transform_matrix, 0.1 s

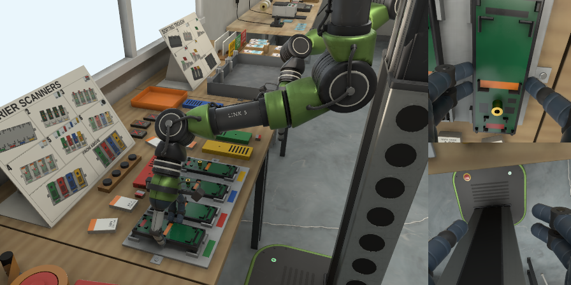R 167 -74 107, 0 0 -100, 0 -100 0, 69, tips 0 -44 145, 12 42 147, -12 42 146. L 351 363 43, 1 0 -100, -1 100 0, 54, tips 0 36 145, 12 -35 146, -12 -35 146. Base. Camera 61 880 623, 28 -81 -52, -95 -33 0
right matrix: 1.000 0.001 0.003 0.167 0.001 -1.000 0.003 -0.074 0.003 -0.003 -1.000 0.107; gripper: 0.069; thumb: 0.000 -0.044 0.145; index: 0.012 0.042 0.147; middle: -0.012 0.042 0.146
left matrix: -1.000 -0.010 0.006 0.351 -0.010 1.000 0.000 0.363 -0.006 0.000 -1.000 0.043; gripper: 0.054; thumb: 0.000 0.036 0.145; index: 0.012 -0.035 0.146; middle: -0.012 -0.035 0.146
base: 0.000 0.000 0.000

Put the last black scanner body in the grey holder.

right matrix: 1.000 0.001 0.002 0.167 0.001 -1.000 0.004 -0.074 0.003 -0.004 -1.000 0.107; thumb: 0.000 -0.043 0.145; middle: -0.012 0.041 0.147
left matrix: -1.000 -0.010 0.003 0.353 -0.010 1.000 -0.003 0.362 -0.003 -0.003 -1.000 0.043; gripper: 0.039; thumb: 0.000 0.027 0.143; index: 0.012 -0.027 0.145; middle: -0.012 -0.029 0.145
